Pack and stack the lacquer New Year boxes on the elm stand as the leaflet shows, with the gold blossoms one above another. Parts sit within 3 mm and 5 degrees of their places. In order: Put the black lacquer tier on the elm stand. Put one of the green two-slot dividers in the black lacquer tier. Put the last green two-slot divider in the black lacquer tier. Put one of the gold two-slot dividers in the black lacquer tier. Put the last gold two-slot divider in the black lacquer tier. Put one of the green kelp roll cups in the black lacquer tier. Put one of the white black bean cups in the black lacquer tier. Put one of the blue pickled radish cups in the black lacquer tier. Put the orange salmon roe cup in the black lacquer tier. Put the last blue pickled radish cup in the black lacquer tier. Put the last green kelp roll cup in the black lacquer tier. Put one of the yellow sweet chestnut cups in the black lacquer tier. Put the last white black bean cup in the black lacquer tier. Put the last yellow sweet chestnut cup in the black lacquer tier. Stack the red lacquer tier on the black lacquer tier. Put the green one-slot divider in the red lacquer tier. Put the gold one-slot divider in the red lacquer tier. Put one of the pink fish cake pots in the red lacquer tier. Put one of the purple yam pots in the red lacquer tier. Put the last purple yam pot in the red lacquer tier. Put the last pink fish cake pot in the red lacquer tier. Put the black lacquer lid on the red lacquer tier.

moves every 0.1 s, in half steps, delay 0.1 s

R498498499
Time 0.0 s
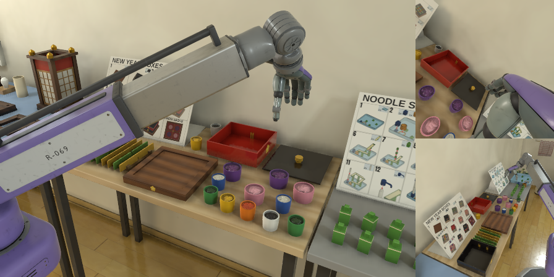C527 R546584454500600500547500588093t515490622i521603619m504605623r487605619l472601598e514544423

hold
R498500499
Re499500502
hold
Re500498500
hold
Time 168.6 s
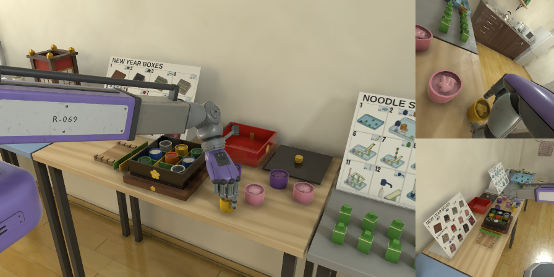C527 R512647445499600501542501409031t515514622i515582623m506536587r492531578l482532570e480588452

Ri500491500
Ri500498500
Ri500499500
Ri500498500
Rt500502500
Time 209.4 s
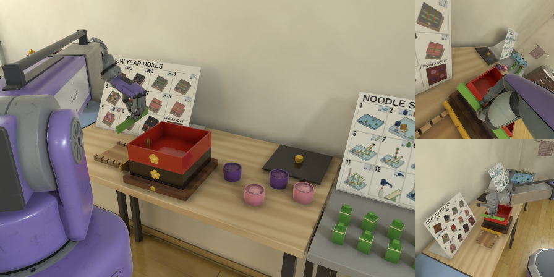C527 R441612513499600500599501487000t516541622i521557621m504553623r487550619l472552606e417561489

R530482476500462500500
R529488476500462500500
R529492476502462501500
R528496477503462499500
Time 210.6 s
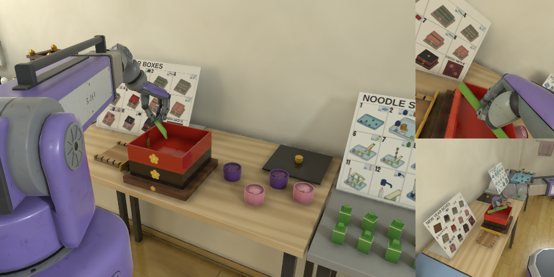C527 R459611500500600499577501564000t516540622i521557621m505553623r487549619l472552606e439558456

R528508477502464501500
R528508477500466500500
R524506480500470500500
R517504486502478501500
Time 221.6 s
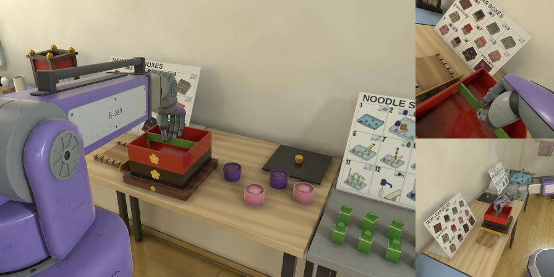C527 R466624494492600497518504598000t516540622i520555621m503551622r488548618l472552606e463569443

hold
R503496497501500503500
R503494497
R503492497501500503500
R501494498
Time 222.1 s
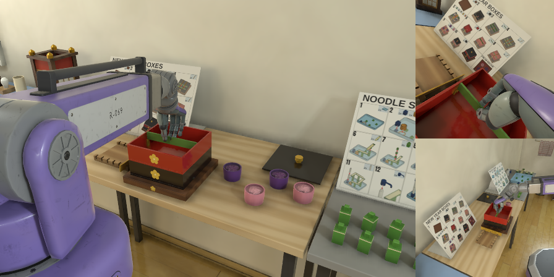C527 R466624494491600497518504598000t516540622i520555621m503551622r488548618l472552606e464568443

hold
hold
hold
R502500496
R500504496499500497500
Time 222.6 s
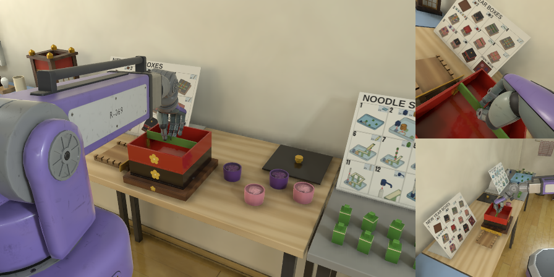C527 R466623494491600498519504598000t515540622i520555621m503551622r488548618l472552606e464568443

R500504496
R501502498
R503502499
hold
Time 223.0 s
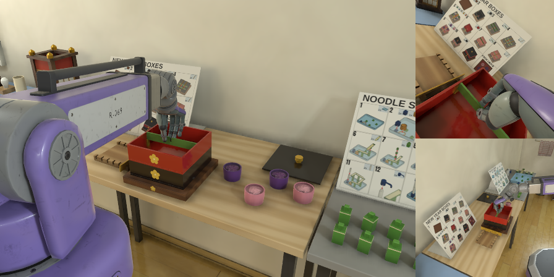C527 R466624493492600497519504598000t515540622i520555621m503551622r488548618l472552606e463569443

R504500500
R504500502
R503504499
R502504496
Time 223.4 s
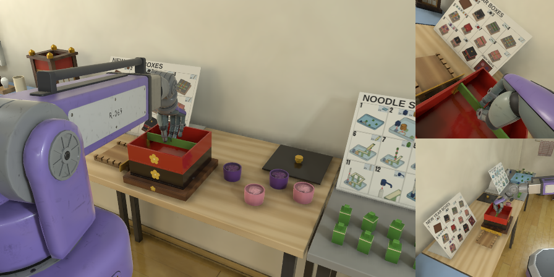C527 R466625494492600497519504598000t515540623i520555621m503551622r488548618l472552606e463569443

R502502496
R502500496
hold
hold
R503498497501500503500
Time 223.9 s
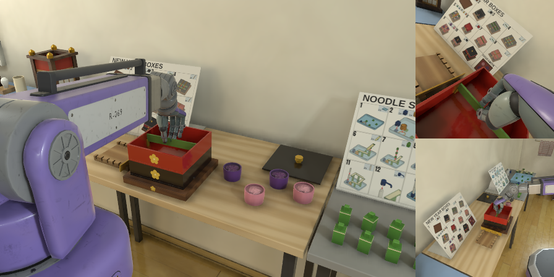C527 R466625494492600497519504598000t515540623i520555621m503551622r488548618l472552606e463570443

R503500497502500505500
R503506497
R502516496
R502520496t497521491m502491495
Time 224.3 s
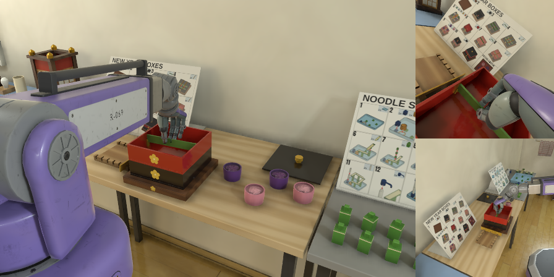C527 R466626494490599498519504598000t516540623i520555621m503551622r488548618l472552606e464570443

R502518496
R503518499
R501512498
hold
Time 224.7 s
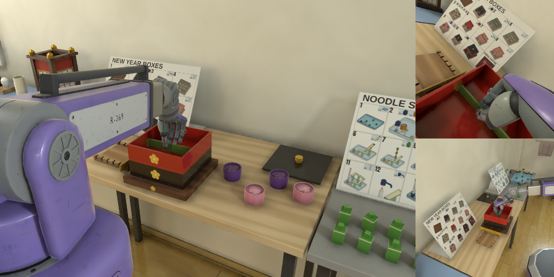C527 R466630494490599498519504598000t516539623i520554621m506551622r488548618l472552606e464573443

hold
R501500498t498516494i500493498m499492496l501498500
Rt499506498i500498499m499498499l500500501
Rt500499500i500501500m500501500l500501500
Rr500501500l499502500
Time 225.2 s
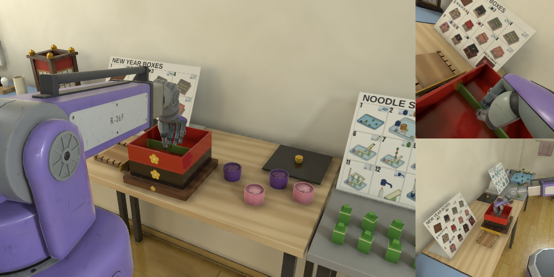C527 R466630494490599498519504598000t516539623i520554621m506551622r488548618l472551606e464574443

Ri500501500m501501500r500502500l501500499
Rt500499499l499502500
Rt500497500i500503501m501503500r500504500l499504500
Rt499494499i500507501m500509500r500507500l499506501
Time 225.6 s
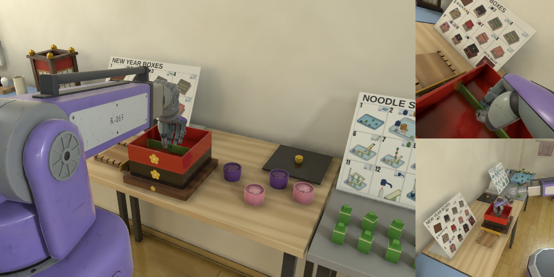C527 R466630494490599498518504598003t516537623i520556621m507553623r488550618l472553606e464574443

Rt499495499i500508501m499509500r500511501l500509501
Rt499498499i500504501m499506500l499509501
Ri501500500m498502500r499506501l501507501
Rt500501500m498500500
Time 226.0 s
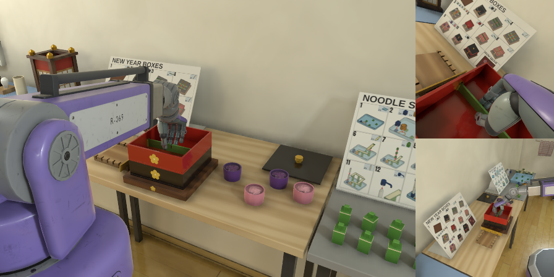C527 R466630494490599498518504598016t515532622i520563623m506562623r488560619l471563608e464574443

R501494498l502500500
R501480498r500501500l501499500
R500462496l500500499
R495440491500504500500l500499500
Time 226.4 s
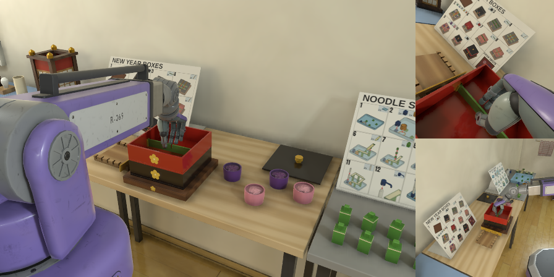C527 R466628494490599498518504598014t515533622i521562623m504562623r487562619l473565608e464573443

R487428485500512500500
R478432481501522498500
R471448481501530498500
R468462483501536498500l500501500
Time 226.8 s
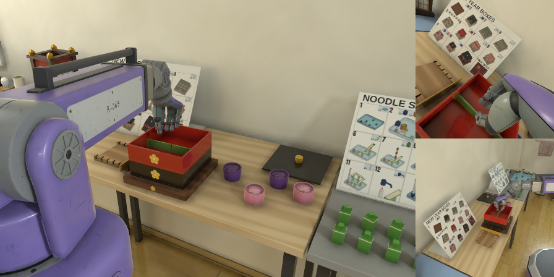C527 R463615491490600499529504596014t515533622i521562623m504562623r487563619l472564608e460562440

R468468488501538498500
R471476491499538497500
R472478494499538497500
R473482497498540499500
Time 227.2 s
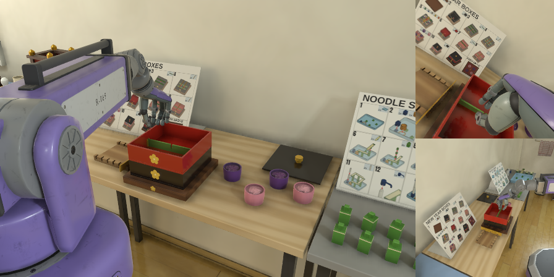C527 R457609489492600502551503586014t515533622i521562623m504562623r487563619l472565608e448557437

R472484498498540499500
R473486501499538497500
R475486502499538497500
R478488505498538499500
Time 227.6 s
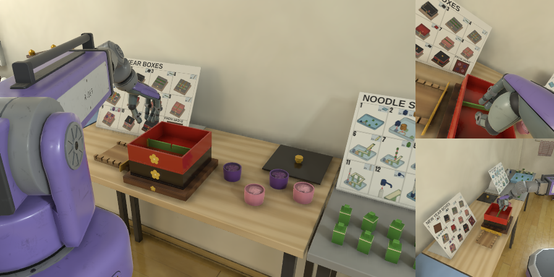C527 R451606489494600503576502565014t515533622i521562623m504562623r487563619l472565608e437554440

R478490505498540499500
R477492507498538499500
R478494510496538498500
R480494511496538498500
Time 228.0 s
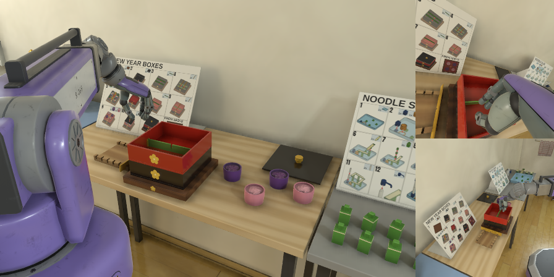C527 R446604490496600504591502542014t515533622i521562623m504562623r487563619l472565608e428553447

R479496512496540498500
R483498514498540499500
R482502516498538499500
R484506517498538499500
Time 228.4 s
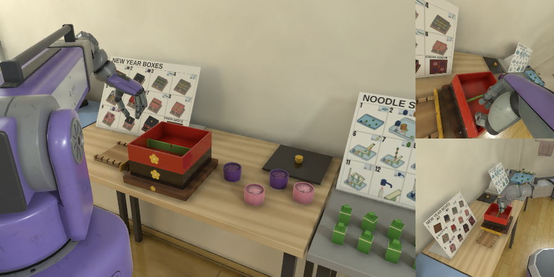C527 R442604493498600503598502517014t515533622i521562623m504562623r487563619l472565608e420552458

R484510521496538498500
R485518524496538500500
R487526525497538501500
R490540526498536499500
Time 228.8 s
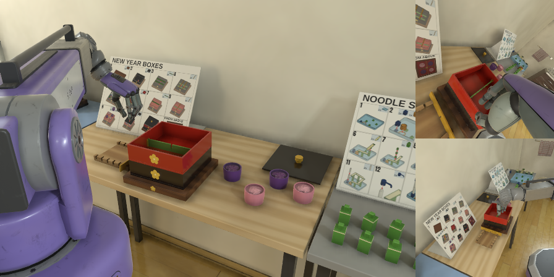C527 R438607498499600501599501486014t515533622i521562623m504562623r487563619l472565608e415555471

R493556530498534499500
R496580529497528501500
R500594524499520502500
R501600513499512502500
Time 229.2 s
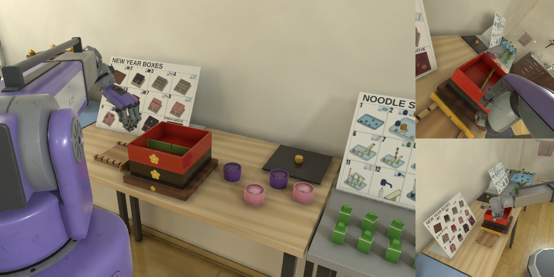C527 R436621504500600500593500464014t515533622i521562623m504562623r487563619l472565608e414565485

R503594508500508500500
R503574503
R502552501
R501526498
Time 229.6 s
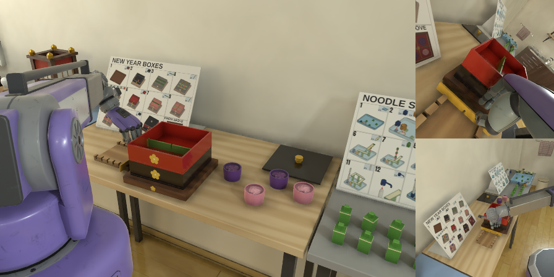C527 R437639506500600500591500459014t515533622i521562623m504562623r487563619l472565608e414582490

hold
R501498498
R501498498
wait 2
R501512498t500501500l500499500
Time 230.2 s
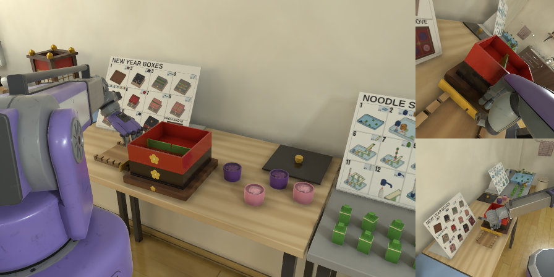C527 R437642506499600500591500459014t515533622i521562623m504562623r487563619l472565608e414585490

R501526498
R500532500
R501528498
R501516498
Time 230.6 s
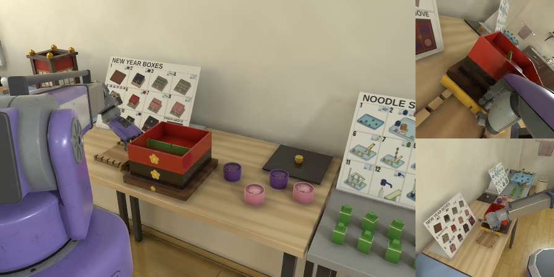C527 R437646506499600500591500460013t515534622i521562623m504562623r487563619l472564608e414589490

R501504498
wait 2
Rt500503500i500498500m500497500r500497500l500493499
Rt500505500i500497499m500496500r500495500l500492499
Rt500505500m500496500
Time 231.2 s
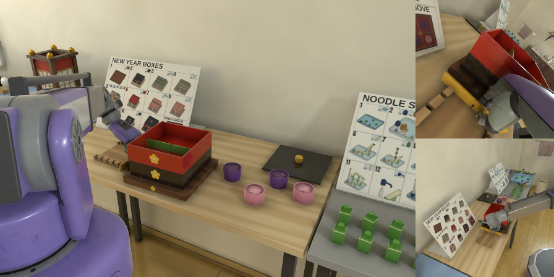C527 R437649506499600500591500460012t515534622i521562623m504561623r487562619l472562608e414592490

Rt500505500m500496500r500495500
Rt500504500i500501501m500496501r500495500
Rt500504500i500502501m500496500r500495500
Rt500500499i500501501m499500500r500496500
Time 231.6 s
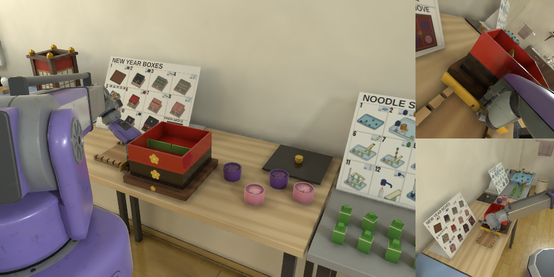C527 R437649506499600500591500460003t515540622i521560622m504556623r487555619l472556607e414591490

Rt500500499i500498499m500501499r500499500
Ri500495499
Ri500499500r500501500
Rl500504501
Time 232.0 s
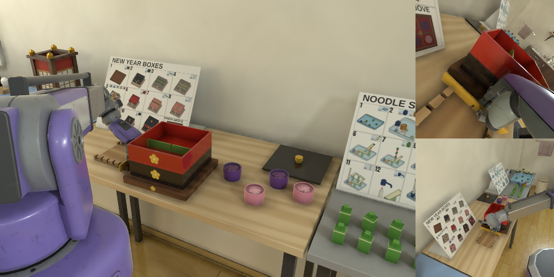C527 R437649506499600500591500460003t515539622i521558622m504556623r487554620l472556607e414591490

Ri499500500
Ri500496499
hold
Ri500496499
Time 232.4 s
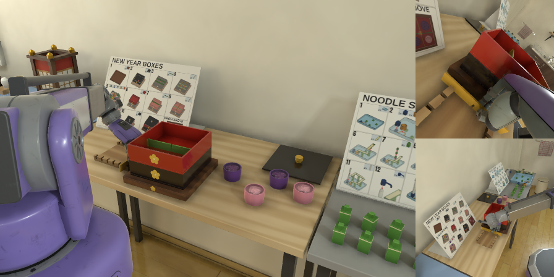C527 R437649506499600500591500460003t515539622i521557622m504556623r487554620l472560608e414591490

Rt500504499i500499500r500498499l500498500
Rt501509496i499498499m500498499
Rt501513495i499496499m500497499r501498499l500498500
Rt501511496
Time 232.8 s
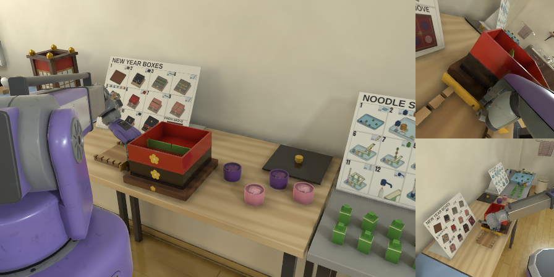C527 R437649506499600500591500460001t515540621i521557621m504556622r487554619l472558608e414591490

Ri500494498l501499500
R501488498
R501474498t501509496
R498454499
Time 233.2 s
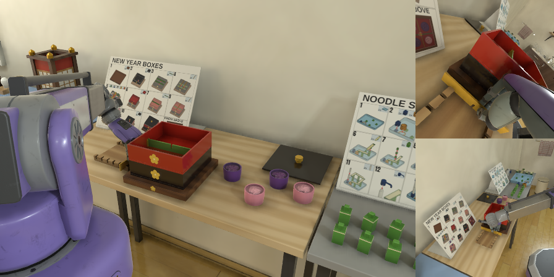C527 R437647506499600500591500460000t515541621i521556621m504556622r488554619l473557607e414591490

R495436502
R497418503
R500406500500496500500
R510400493500492500500
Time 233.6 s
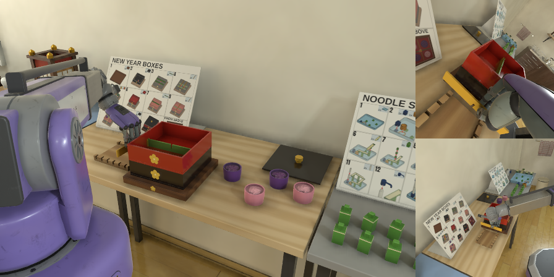C527 R436633507499600500592501460000t516541621i521557621m504555622r488553619l473557607e413580490

R523404482500490500500
R544418471500490500500
R561438462
R575458455500502500500
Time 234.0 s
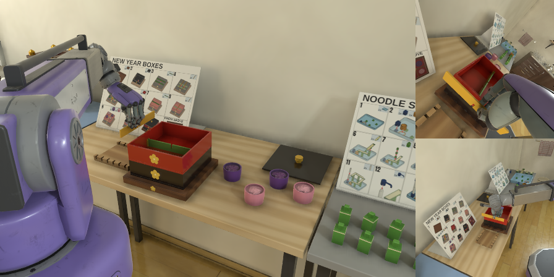C527 R442615503499600500594501466000t516541621i521557621m504555622r488553619l473557607e417564485

R586478451500510500500
R586498451500516500500
R579514452500520500500
R565516459499520497500
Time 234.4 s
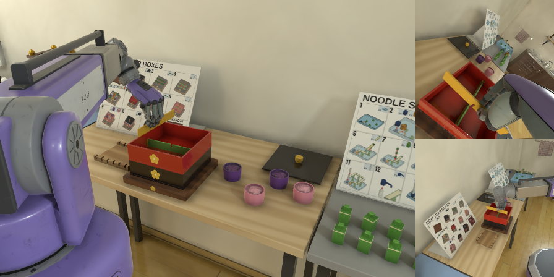C527 R459612494499600500591502459000t516541621i521557621m504555622r488553619l473557607e432559477

R548510467499516497500
R530504478
R514500489500504500500
R504498495
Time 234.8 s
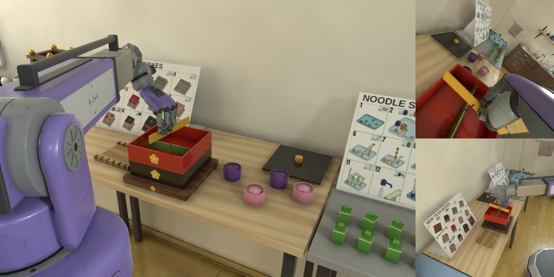C527 R468614488499600500587501451000t516541621i521557621m504555622r488553619l473557607e441562473

hold
hold
R498504499499504497500t501514494i500491497m500496498
R498512499498506495500t502519491i499489496m500495497r500498499l500499500
R498522499497506497500
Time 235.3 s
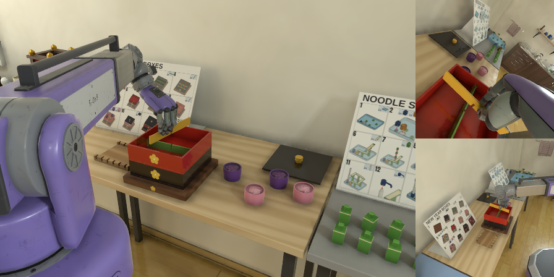C527 R468615488501600500586499448000t516541621i521556621m504555622r488553619l473557607e442562474

R498526499497504497500
R500528500i500488496
R501528498500498500500
R502518495500486500500
